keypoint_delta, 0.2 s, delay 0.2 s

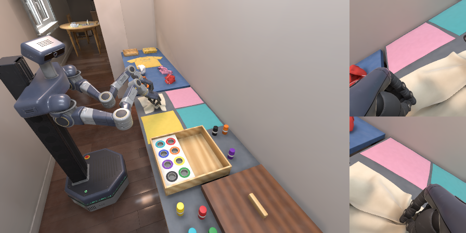R -166 699 1041, -2 99 17, 95 -3 31, 0, tips 8 46 118, 20 43 123, 4 66 124, -12 53 121, -28 89 109. L -215 699 1192, 10 98 -15, -94 5 -33, 0, tips 12 -48 120, 21 -46 124, 2 -51 126, -13 -51 122, -27 -53 109. Base. Camera 750, 0 63 78, 100 1 0

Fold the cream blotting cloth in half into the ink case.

R500500500t508499501i500494497m500499500r500500500l501500500 L501504500501499493501499493t499506500i502492502m501493500r500493500l499490501
